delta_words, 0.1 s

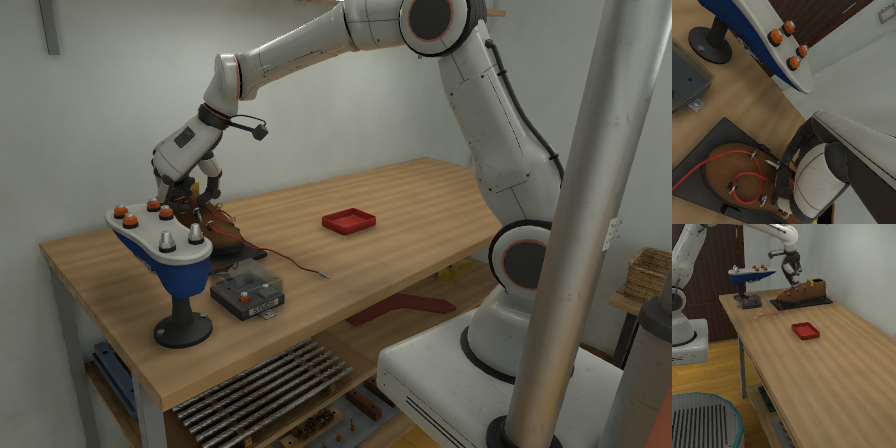R -289 348 918, -4 92 38, -79 21 -58, 4, tips 24 48 154, 25 86 157, 9 62 105, -14 57 94, -31 55 84. Base. Camera 445, 2 37 93, 100 -4 0

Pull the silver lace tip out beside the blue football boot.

R up 3 near 1 close 1t500500501i500499500m499500500r500500500l500500500 B500500500
